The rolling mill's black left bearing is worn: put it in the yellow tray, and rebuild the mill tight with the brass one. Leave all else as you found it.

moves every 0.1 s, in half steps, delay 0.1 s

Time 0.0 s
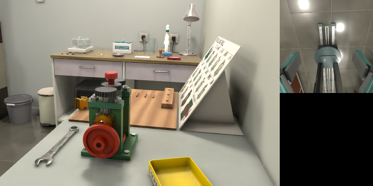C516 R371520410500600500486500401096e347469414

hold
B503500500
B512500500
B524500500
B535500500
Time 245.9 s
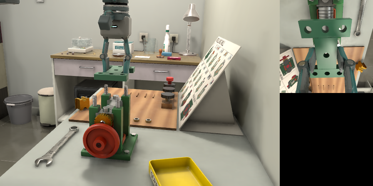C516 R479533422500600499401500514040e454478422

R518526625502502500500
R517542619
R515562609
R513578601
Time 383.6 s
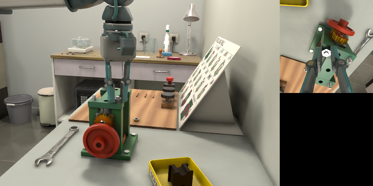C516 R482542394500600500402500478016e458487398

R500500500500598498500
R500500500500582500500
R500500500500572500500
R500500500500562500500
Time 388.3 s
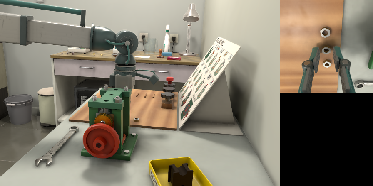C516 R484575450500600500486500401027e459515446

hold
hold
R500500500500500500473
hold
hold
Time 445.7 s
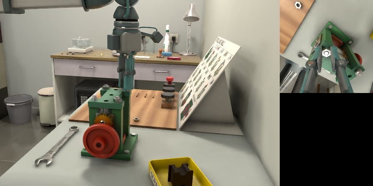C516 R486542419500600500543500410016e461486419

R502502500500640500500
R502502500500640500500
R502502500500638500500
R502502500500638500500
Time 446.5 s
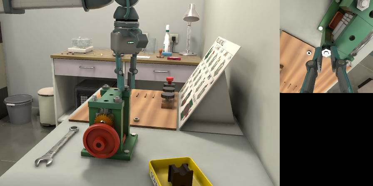C516 R486542419500600500406500466016e461486419

R500502498500640500500
R500502498500640500500
R500502498500640500500
R500502500500636500500
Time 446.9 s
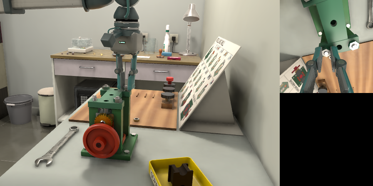C516 R486542419500600500411500546016e461486419

R500502500500622500500
R500502500500602500510
R500502500500566500509
R500500500500534500500
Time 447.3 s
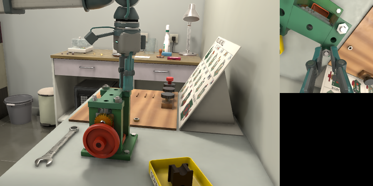C516 R486542419500600500466500594017e461487419

hold
R500498500500496500500
R500500500500458500500
R500500500500416500500
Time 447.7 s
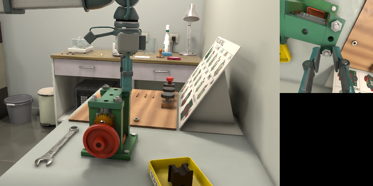C516 R486542419500600500480500598025e461487419

R500500500500384500500
R500500500500370500500
R500500500500364500500
R500500500500360500500
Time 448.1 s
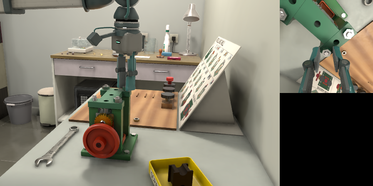C516 R486542419500600500429500571025e461487419

R500500500500360500500
R500500500500360500500
R500500500500360500500
R500500500500360500500
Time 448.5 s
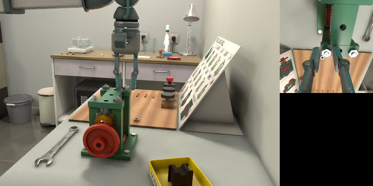C516 R486542419500600500400500495025e461487419

R500500500500360500500
R500500500500362500500
R500500500500362500500
R500500500500360500500
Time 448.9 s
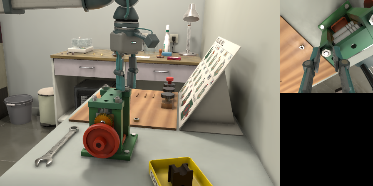C516 R486542419500600500436500423025e461487419

R500500500500360500500
R500500500498360500500
R500500500498360500500
R500500500500360500500
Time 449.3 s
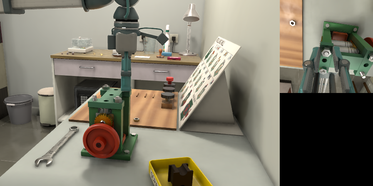C516 R486542419500600500514500401025e461487419

R500500500500362500500
R500500500500362500500
R500500500500360500500
R500500500500360500500
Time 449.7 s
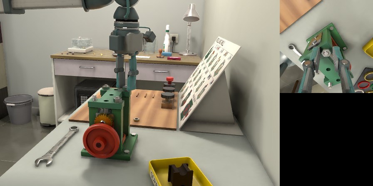C516 R486542419500600500583500444025e461487419

R500500500500360500500
R500500500500364500500
R500500500500376500500
R500502500500398500500
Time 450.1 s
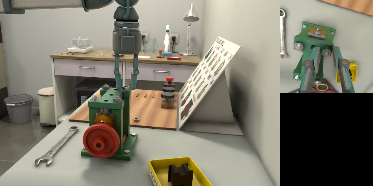C516 R486542419500600500597500524025e461486419

R500502500500434500500
hold
hold
R500500500500498500475
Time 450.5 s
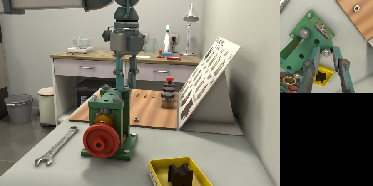C516 R486542419500600500576500565025e461487419

hold
hold
hold
hold
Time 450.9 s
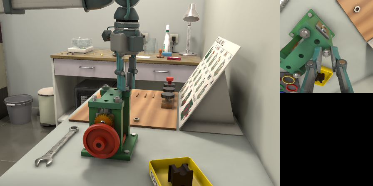C516 R486542419500600500575500566017e461487419

hold
hold
hold
R500498500500542500500
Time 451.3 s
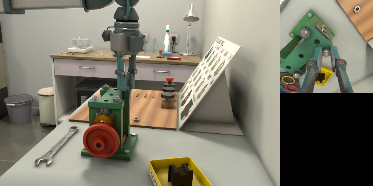C516 R486542419500600500575500566016e461487419

R500498500500584500500
R500500500500618500500
R500500500500632500500
R500500500500636500500
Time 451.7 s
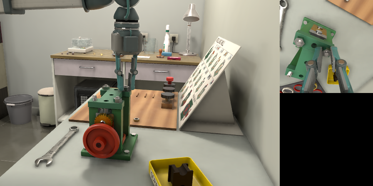C516 R486542419500600500597500523016e461487419

R500500500500638500500
R500500500500640500500
R500500500500640500500
R500500500500640500500
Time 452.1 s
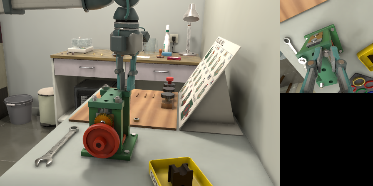C516 R486542419500600500583500444016e461487419

R500500500500640500500
R502500500500640500500
R502500500500640500500
R502500500500640500500
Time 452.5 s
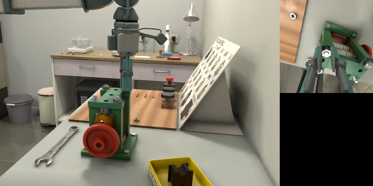C516 R486542419500600500513500401016e460487419

R502500500500638500500
R502500500500638500500
R502500500500640500500
R502500500500640500500
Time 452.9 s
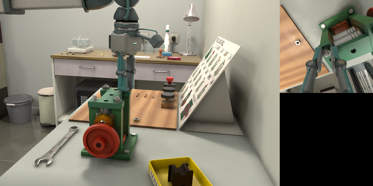C516 R486542419500600500436500423016e461487419

R502500500500640500500
R500500500500640500500
R500500500500640500500
R500500500500640500500
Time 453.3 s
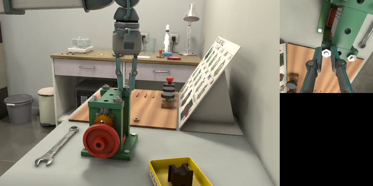C516 R486542419500600500400500496016e461487419

R500500498500640500500
R500500498500640500500
R500500500500636500500
R500500500500622500500
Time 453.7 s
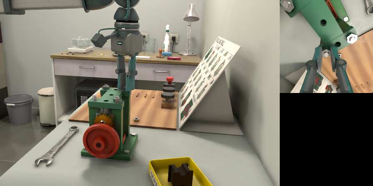C516 R486542419500600500430500572016e461487419

R500500500498602500510
R500498500498566500509
R500498500500534500500
hold
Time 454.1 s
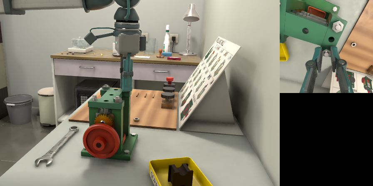C516 R486542419500600500478500598020e461487419

R500500500500502500500
hold
R500502500500492500500
R500500500500458500500
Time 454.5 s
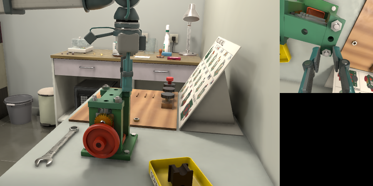C516 R486542419500600500481500598025e461487419

R500500500500418500500
R500500500500384500500
R500500500500368500500
R500500500500362500500
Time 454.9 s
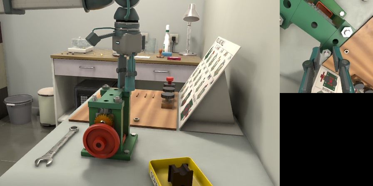C516 R486542419500600500437500578025e461487419

R500500500500362500500
R500500500500362500500
R500500500500362500500
R500500500500360500500
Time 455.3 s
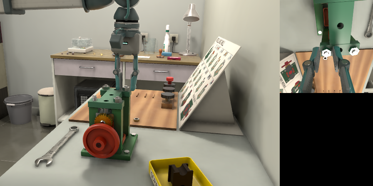C516 R486542419500600500400500506025e461487419

R500500500500360500500
R500500500500360500500
R500500500500360500500
R500500500500360500500
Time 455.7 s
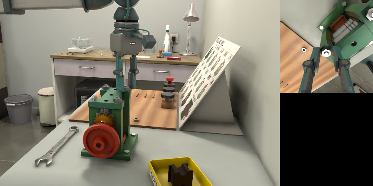C516 R486542419500600500429500430025e461487419

R500500500500360500500
R500500500500360500500
R500500500500362500500
R500500500500362500500
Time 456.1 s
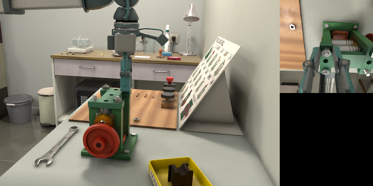C516 R486542419500600500504500400025e461487419

R500500500498360500500
R500500500498360500500
R500500500500360500500
R500500500500360500500
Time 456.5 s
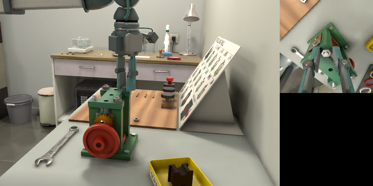C516 R486542419500600500577500436025e461487419

R500500500500360500500
R500500500500360500500
R500500500500364500500
R500500500500378500500
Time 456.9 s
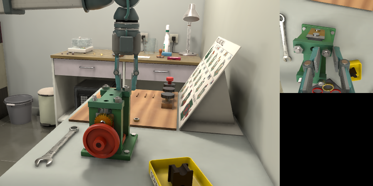C516 R486542419500600500599500514025e461487419

R500500500500398500500
R500500500500434500500
hold
R500500500500490500500
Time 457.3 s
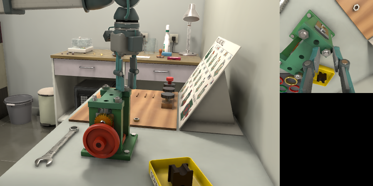C516 R486542419500600500577500564025e461487419

R500500500500498500475
hold
hold
hold
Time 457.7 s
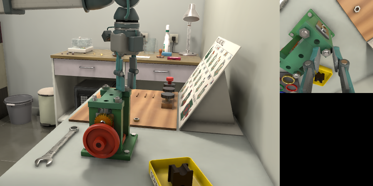C516 R486542419500600500575500566021e461487419

hold
hold
hold
hold
R500500500500538500500
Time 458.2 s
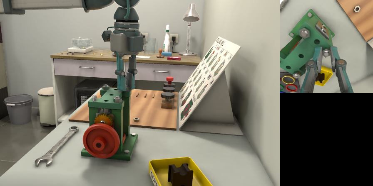C516 R486542419500600500575500566016e461487419

R500500500500578500500
R500500500500610500500
R500500500500620500500
R500500500500626500500
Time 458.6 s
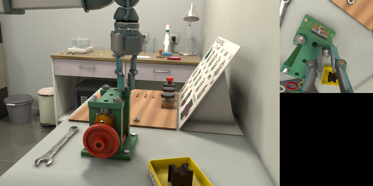C516 R486542419500600500594500535016e461487419

R500500500500628500500
R500500500500628500500
R500500500500628500500
R500500500500628500500
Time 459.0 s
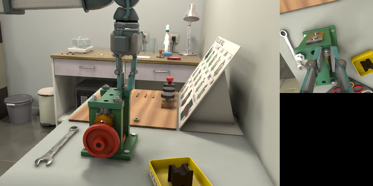C516 R486542419500600500592500461016e461487419

R502500500500628500500
R502500500500628500500
R502500500500628500500
R502500500500628500500
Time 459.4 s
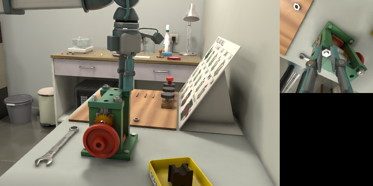C516 R486542419500600500539500408016e461487419

R502500500500628500500
R502500500500628500500
R502500500500628500500
R502500500500630500500
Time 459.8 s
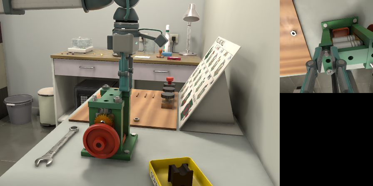C516 R486542419500600500465500406016e461487419

R502500500500630500500
R502500500500628500500
R502500498500626500500
R502500498500614500500
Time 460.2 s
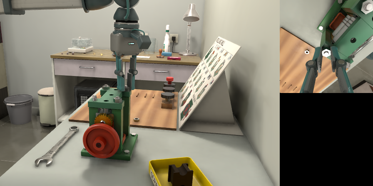C516 R486542419500600500409500458016e461487419

R502500498500598500500
R500500498500582500500
R500500498500570500500
R500500498500560500500
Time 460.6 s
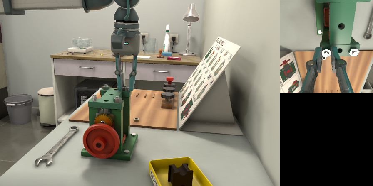C516 R486542419500600500402500518016e461487419

R500500498500552500500
R500500498500544500500
R500500500500536500500
hold
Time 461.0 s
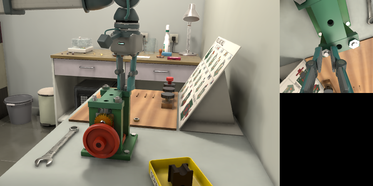C516 R486542419500600500413500549016e461487419

R500500500500512500500
hold
hold
hold
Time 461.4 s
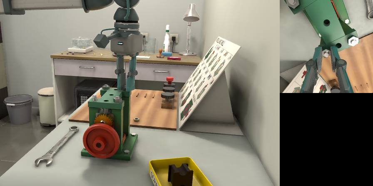C516 R486542419500600500417500556016e461487419

R500500500500502500510
hold
hold
hold
hold
